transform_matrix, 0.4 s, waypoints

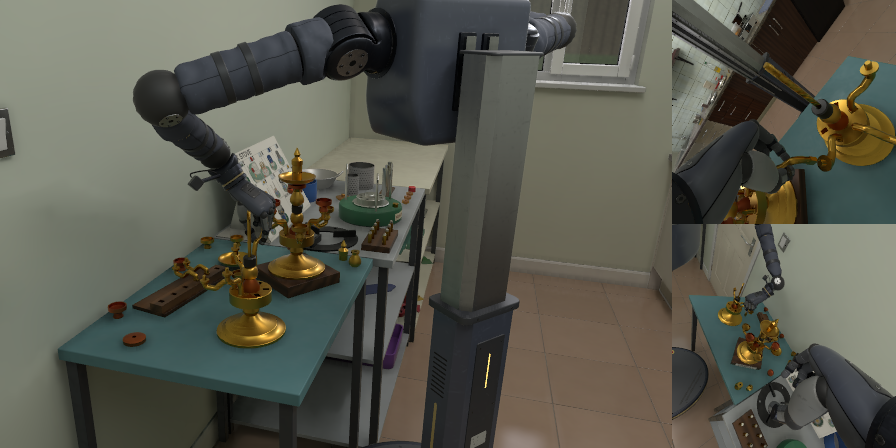R 373 -177 489, 0 0 -100, 28 96 0, 25, tips 15 19 124, 15 74 125, 6 44 74, -10 40 66, -21 40 59. L 301 290 185, 16 -14 -98, 83 56 6, 0, tips 15 -37 124, 16 -59 125, 6 -45 63, -10 -43 56, -22 -41 51. Base. Camera -824 814 656, 79 -52 -33, -54 -84 3
right matrix: -0.959 0.282 -0.002 0.373 0.282 0.959 -0.001 -0.177 0.002 -0.001 -1.000 0.489; gripper: 0.025; thumb: 0.015 0.019 0.124; index: 0.015 0.074 0.125; middle: 0.006 0.044 0.074; ring: -0.010 0.040 0.066; little: -0.021 0.040 0.059
left matrix: -0.537 0.828 0.161 0.301 0.818 0.558 -0.139 0.290 -0.205 0.058 -0.977 0.185; gripper: 0.000; thumb: 0.015 -0.037 0.124; index: 0.016 -0.059 0.125; middle: 0.006 -0.045 0.063; ring: -0.010 -0.043 0.056; little: -0.022 -0.041 0.051
base: 0.000 0.000 0.000

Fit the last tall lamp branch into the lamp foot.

right matrix: -0.959 0.282 -0.002 0.373 0.282 0.959 -0.001 -0.177 0.001 -0.001 -1.000 0.489; gripper: 0.024; middle: 0.006 0.043 0.073; little: -0.021 0.040 0.060
left matrix: -0.128 0.988 0.084 0.250 0.969 0.142 -0.202 0.290 -0.212 0.056 -0.976 0.193; thumb: 0.016 -0.051 0.119; index: 0.018 -0.046 0.121; ring: -0.011 -0.043 0.056; little: -0.021 -0.041 0.051
